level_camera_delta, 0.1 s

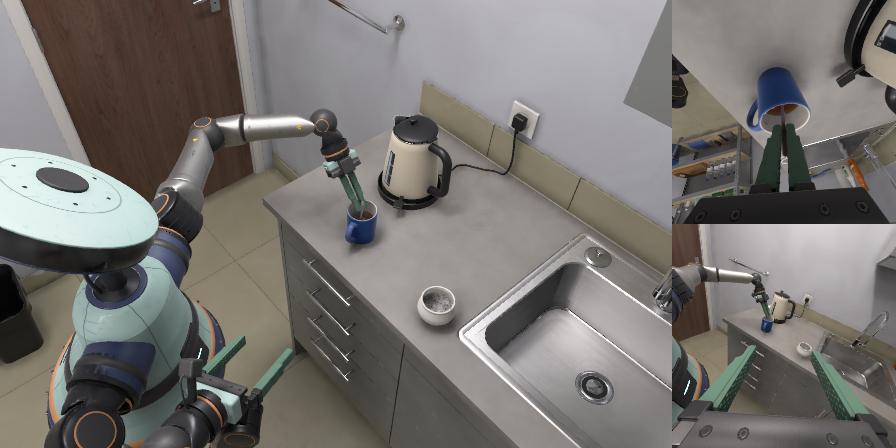R -124 824 481, 44 31 84, 90 -19 -40, 80. L 53 1052 1029, 39 82 -41, 84 -14 52, 7. Camera 1167, -1 74 68, 100 1 0

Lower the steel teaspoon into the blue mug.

R500500500 L500501500500500500512
